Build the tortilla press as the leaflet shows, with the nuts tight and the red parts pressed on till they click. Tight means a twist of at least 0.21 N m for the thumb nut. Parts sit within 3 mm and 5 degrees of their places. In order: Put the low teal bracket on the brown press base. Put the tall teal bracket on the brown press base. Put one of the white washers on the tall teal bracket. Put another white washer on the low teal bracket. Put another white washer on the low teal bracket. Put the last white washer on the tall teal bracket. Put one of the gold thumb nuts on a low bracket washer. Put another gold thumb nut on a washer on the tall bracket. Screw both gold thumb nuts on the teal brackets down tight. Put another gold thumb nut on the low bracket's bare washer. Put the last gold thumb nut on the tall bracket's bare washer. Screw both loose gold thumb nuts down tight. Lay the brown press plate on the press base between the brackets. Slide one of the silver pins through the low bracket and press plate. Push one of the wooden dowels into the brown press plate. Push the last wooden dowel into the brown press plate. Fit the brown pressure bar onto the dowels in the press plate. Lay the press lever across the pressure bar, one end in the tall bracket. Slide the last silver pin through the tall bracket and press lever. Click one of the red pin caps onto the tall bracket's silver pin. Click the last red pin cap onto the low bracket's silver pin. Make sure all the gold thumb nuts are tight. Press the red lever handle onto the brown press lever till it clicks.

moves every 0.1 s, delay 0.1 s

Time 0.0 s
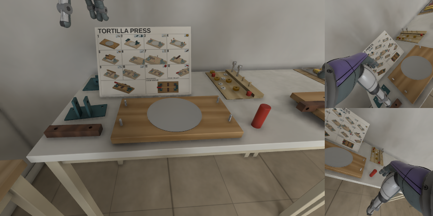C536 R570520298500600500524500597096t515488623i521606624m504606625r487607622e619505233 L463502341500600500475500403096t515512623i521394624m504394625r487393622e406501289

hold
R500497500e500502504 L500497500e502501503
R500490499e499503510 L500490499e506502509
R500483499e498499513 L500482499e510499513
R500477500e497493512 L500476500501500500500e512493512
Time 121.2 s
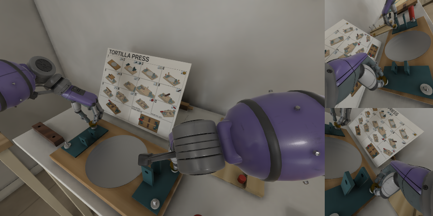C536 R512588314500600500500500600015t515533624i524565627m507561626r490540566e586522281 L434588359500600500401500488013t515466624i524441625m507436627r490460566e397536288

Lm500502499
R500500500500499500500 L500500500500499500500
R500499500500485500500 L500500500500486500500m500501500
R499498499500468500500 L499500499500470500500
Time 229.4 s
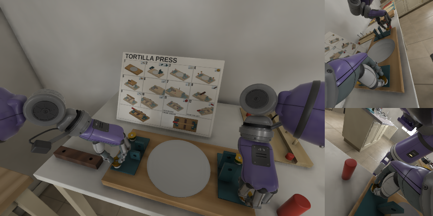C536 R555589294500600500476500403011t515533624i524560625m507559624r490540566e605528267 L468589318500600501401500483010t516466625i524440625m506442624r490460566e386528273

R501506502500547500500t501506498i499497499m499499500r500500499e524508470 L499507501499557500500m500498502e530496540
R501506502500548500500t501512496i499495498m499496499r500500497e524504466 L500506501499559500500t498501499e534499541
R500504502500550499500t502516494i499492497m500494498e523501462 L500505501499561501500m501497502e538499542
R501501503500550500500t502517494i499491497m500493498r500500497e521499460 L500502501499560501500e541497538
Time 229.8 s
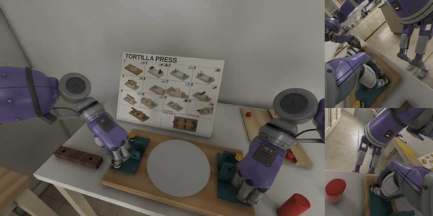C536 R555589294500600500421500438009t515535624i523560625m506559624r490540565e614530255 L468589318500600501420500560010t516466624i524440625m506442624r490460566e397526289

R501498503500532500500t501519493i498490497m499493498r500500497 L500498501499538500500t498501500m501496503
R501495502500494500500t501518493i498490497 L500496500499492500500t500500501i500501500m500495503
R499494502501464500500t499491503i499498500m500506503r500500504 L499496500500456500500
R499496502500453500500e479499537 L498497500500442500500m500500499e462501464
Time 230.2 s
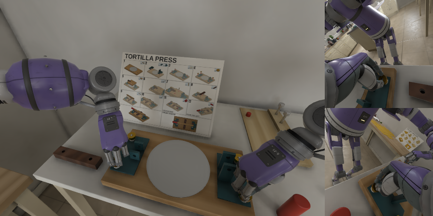C536 R555589294500600500405500470000t517550619i524559625m505554622r490540561e618530246 L468589317500600500453500588013t514467624i524440626m507439627r490460566e404526296

R500499500499452500500t498486505e476497538 L500499500500440500500m500502499
R501500500500452500500e475494535 L501499500500441499500m500502499
R500500500500455500500i500501500 L500499499500446499500
R499502500500460499500e479496524 L500501499500451499500m500501499
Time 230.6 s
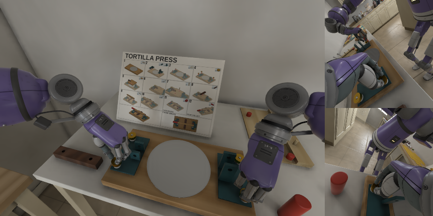C536 R555588294499600500455500411010t515534624i524559625m506560625r490540566e607528264 L468588317499600500401499511012t514466625i524441626m507439626r490460566e387527276

R499504500500465499500 L501503500500456499500
R500504500500480500500 L501504500500475499500
R500505500500506500500 L501505500500507499500
R501506501500526500500e510503490 L500507500500531500500i500499500
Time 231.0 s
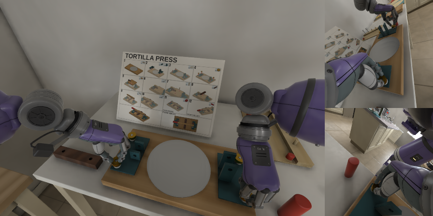C536 R555589294500600500493500400011t515534625i524560625m506560625r490540566e603528269 L468589317500600500407500463011t514466625i524441625m507440625r490460566e384528270

R501506501500536500500 L499508500500544501500
R500506502500544500500 L498508500499552501500e523495536
R500506502500547500500m500501502 L499507500499556501500i501498501e529493541
R501506502500549500500 L499507501499559501500i501498501
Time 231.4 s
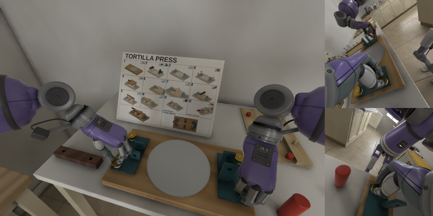C536 R555590295500600500447500415011t515534624i524560625m506559624r490540566e609529262 L468589318500600501402500520011t515466625i523441625m507440625r490460566e390527280

R501505502500550500500 L499506501500561501500i501497501m500499501
R501503502499550500500 L499504501500561501500t501499499e540498537
R501502503499541500500t499499500i500499500m500501503 L499503501499549501500i501496502e536496529
R501502503500522500500 L499502501499526501500
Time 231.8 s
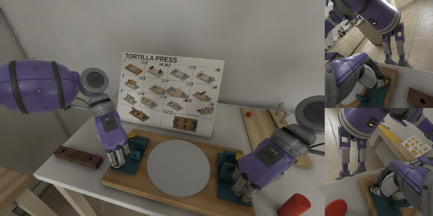C536 R555589294500600500404500471011t515534624i524560625m506559624r490540566e619530246 L468589317501600501454500589011t515466625i523442625m506440625r490460566e405525297

R500502502m501502503
Li500501499
Rm500504502 L500502501t500500501i499502499
R501501501499492500500i500498500m500505502 L500501501500489500500m500498501
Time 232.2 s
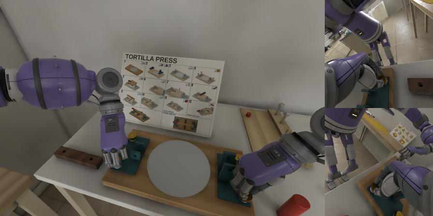C536 R555589295500600500401500489011t515533624i524561626m507557625r490540566e621529242 L468590317500600500475500597011t515466624i524439626m506441625r490460566e410525300

R501498501499472500500i500498499 L500497501500466500500
R500496501500457500500i500497499m500505502 L500495501500448500500
R499496500500452500500m500503501e479500538 L499496501500441500500e462500464
R499498499500453499500i499500500m500499499e477498537 L500498500500442499500m500501500e465500460
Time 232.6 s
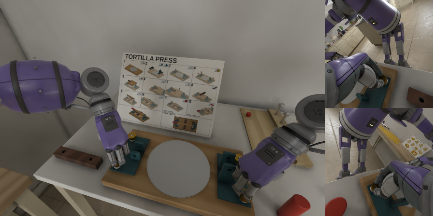C536 R555589295500600500411500454012t515533624i524559625m506562627r490540566e617530250 L468589318499600501435499576012t515466625i523440626m506439626r490460566e401526292

R500500500500453499500i500501500m500498498 L501499499500442499500
R500500501500455500500m500498498e477498529 L500500500500445499500
R500502500499461500500 L500501500500452499500
R500504500500465499500 L501503499500457499500
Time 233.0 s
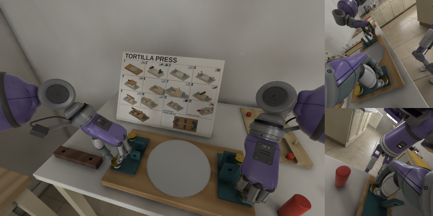C536 R555588294499600500469500405011t515533624i524560625m506560625r490540566e605529266 L468588318499600500400499493011t515466625i523440626m506440626r490460566e386527273

R500505500500479499500 L501504500500473499500
R500505500500506499500e501500499 L500505500500506499500
R500506501500526500500e510501490 L499507501500531500500
R500506502500537500500m500500501e517504481 L499507500499544501500
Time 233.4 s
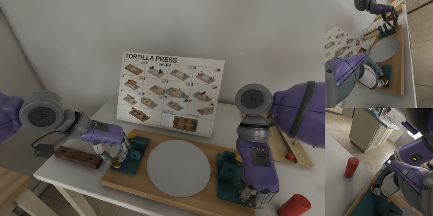C536 R555589294500600500487500401011t515533624i524560625m506560624r490540566e603530268 L468589318500600500405500470011t515466625i523440626m506441625r490460566e385528271

R501506501500544500500e522505474 L499507500499552501500m500498501
R501506502500547500500e524503469 L500507500499557500500t499501499m500498501
R501506502500548499500m500501502e524502466 L499506500499560500500i501501500m500497502
R501504502500549499500e523501463 L499505500499560501500t499501500m501497502e539496541
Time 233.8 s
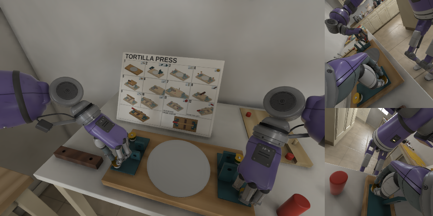C536 R555590294500600500433500426011t515534624i524560625m506559624r490540566e612531259 L468590318500600501409500541010t516466625i523440625m506442624r490460566e393526285

R501501502500551500500m500501503e522499459 L499501501499561501500t499501500e542495538
R501498502500532500500i499500500 L499498501499538501500m501496503
R501496502500494500500i499499500 L500496500499492500500
R499496501500464500500m500501501 L500496500500456500500
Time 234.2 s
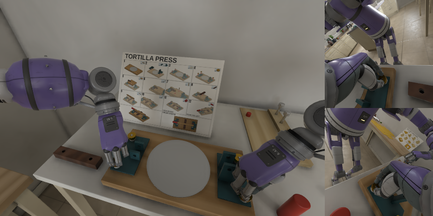C536 R555589294500600500402500478012t515534624i524561625m507560626r490540566e619530244 L468589318500600500462500593011t515467624i524440626m507441625r490460566e407525298

R498497500500453500500e479499538 L499497501500442500500i499500500m500500499e463500464
R499499500500452500500m500500499 L499498500500441500500m499502499
R500499500500453500500 L501499499500442499500
R500501500499455500500e476498530 L501500500500444499500t500499501
